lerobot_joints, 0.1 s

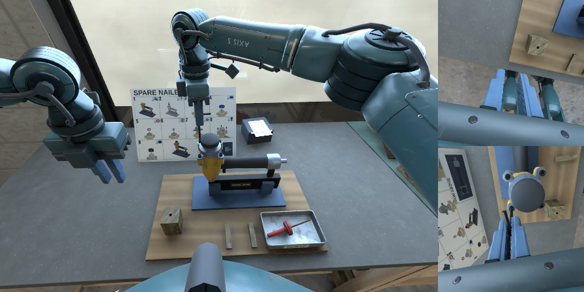R joints 102 1 -94 59 -77 93 -39, 530 26 309, 0 0 -100, -99 -11 0, 4. L joints 116 54 -107 124 -75 85 -114, 365 201 288, 1 -1 -100, -1 -100 1, 19. Torso joints 458. Base. Head -3 42. Camera 112 -4 592, 74 -4 -67, -5 -100 0
{"right_j1.pos": 102.2, "right_j2.pos": 1.4, "right_j3.pos": -94.3, "right_j4.pos": 59.2, "right_j5.pos": -77.4, "right_j6.pos": 92.9, "right_j7.pos": -38.8, "right_grip.pos": 4, "left_j1.pos": 116.4, "left_j2.pos": 54.5, "left_j3.pos": -107.5, "left_j4.pos": 124.3, "left_j5.pos": -75.5, "left_j6.pos": 84.7, "left_j7.pos": -113.6, "left_grip.pos": 18, "t1.pos": 458.2, "forward.pos": 0.0, "left.pos": 0.0, "turn_left.pos": 0.0, "pan.pos": -3.0, "tilt.pos": 42.3}

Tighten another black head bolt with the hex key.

{"right_j1.pos": 102.7, "right_j2.pos": 1.4, "right_j3.pos": -95.5, "right_j4.pos": 59.0, "right_j5.pos": -75.8, "right_j6.pos": 92.2, "right_j7.pos": -12.1, "right_grip.pos": 0, "left_j1.pos": 116.5, "left_j2.pos": 54.5, "left_j3.pos": -107.4, "left_j4.pos": 124.2, "left_j5.pos": -75.4, "left_j6.pos": 84.7, "left_j7.pos": -113.7, "left_grip.pos": 18, "t1.pos": 458.0, "forward.pos": -0.2, "left.pos": 0.1, "turn_left.pos": 0.0, "pan.pos": -3.0, "tilt.pos": 42.3}
